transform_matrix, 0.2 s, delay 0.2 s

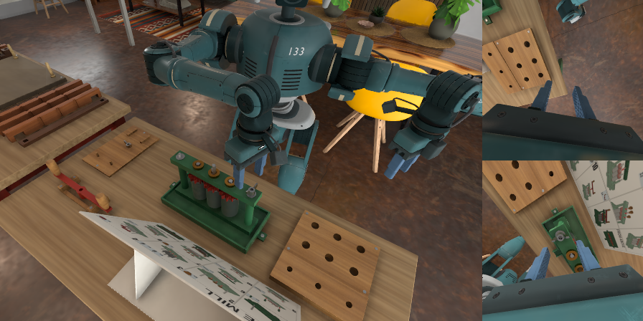R 470 68 1023, 1 0 -100, 90 -43 1, 52. L 308 385 1030, 1 0 -100, -77 64 -1, 41. Base. Camera 846 181 1475, -66 -24 -72, -38 92 5
right matrix: 0.427 0.904 0.010 0.470 0.904 -0.427 0.001 0.068 0.005 0.008 -1.000 1.023; gripper: 0.052
left matrix: -0.638 -0.770 0.012 0.308 -0.770 0.638 0.003 0.385 -0.010 -0.007 -1.000 1.030; gripper: 0.041
base: 0.000 0.000 0.000

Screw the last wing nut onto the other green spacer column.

right matrix: 0.527 0.850 0.003 0.460 0.850 -0.527 -0.002 0.027 0.000 0.004 -1.000 1.033
